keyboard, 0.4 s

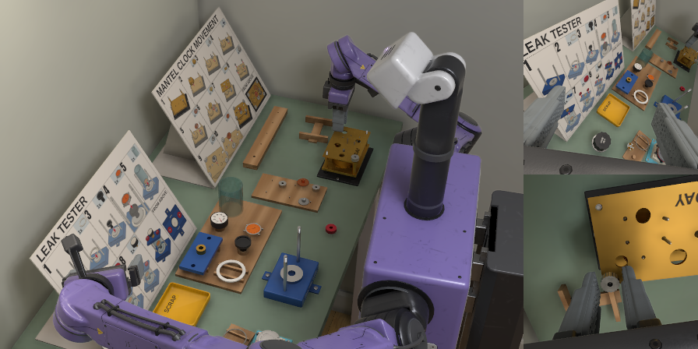R 195 1379 1782, 0 100 0, -30 0 -96, 26. L -269 1117 1032, 2 50 87, 98 -16 7, 94. Base. Camera 1461, 0 66 75, 100 0 0

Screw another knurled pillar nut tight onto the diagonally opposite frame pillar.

R> q46
